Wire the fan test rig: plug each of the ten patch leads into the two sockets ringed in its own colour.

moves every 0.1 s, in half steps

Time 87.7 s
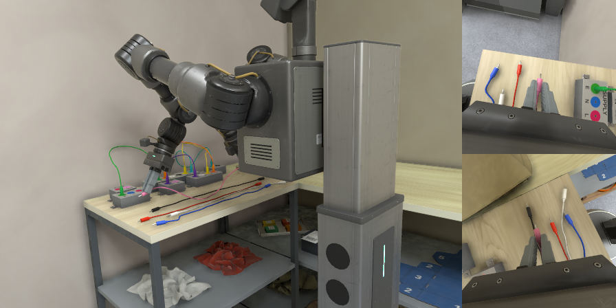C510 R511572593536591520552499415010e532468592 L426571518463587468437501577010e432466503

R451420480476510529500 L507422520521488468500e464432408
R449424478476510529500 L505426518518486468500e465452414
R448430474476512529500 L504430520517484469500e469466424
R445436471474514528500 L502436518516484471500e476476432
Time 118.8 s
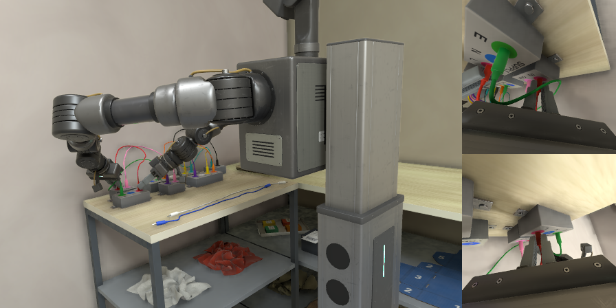C510 R410578555420560496505501400010e517510584 L389578563513569572402498519010e403508459

R501500499 L500498500
R503498500500498494510 L501496499497500500510
R503498500500498497509 L501496499500500500509
hold
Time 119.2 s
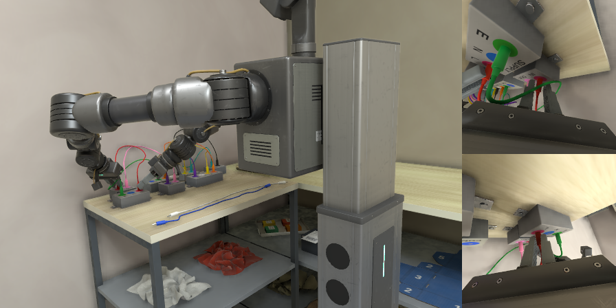C510 R410578555422563495507500400011e516508583 L389578563514570570402500520020e403507459

hold
R503496500 L501498499
R514488499 L498486487
R530474500 L499472472499500501500
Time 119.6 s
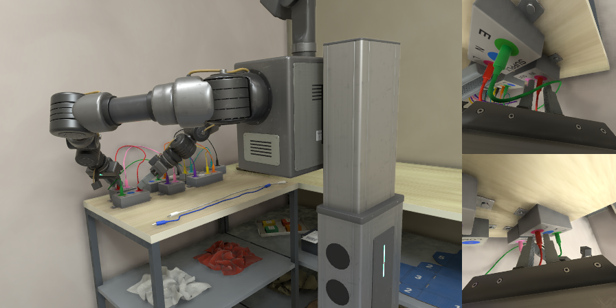C510 R411577555423563495507500400019e517506584 L389577562514570570402500520019e402506458

R548454501500500497500 L502450453496502502500
R561438499501500493500 L511434440493504502500e494444444
R568428494502498489500e527422530 L521422432490506502500
R569424490502498486500e525412520 L532422429487508502500
